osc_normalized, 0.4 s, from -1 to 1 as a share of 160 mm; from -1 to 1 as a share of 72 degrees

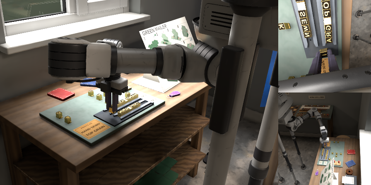R 624 6 72, 1 0 -100, -99 -16 -1, 17. Base. Camera -117 678 618, 60 -67 -44, -73 -68 3

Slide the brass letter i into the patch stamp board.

[-0.076, 0.012, -0.149, 0.003, 0.002, -0.071, 1.00, 0.000, 0.000, 0.000]
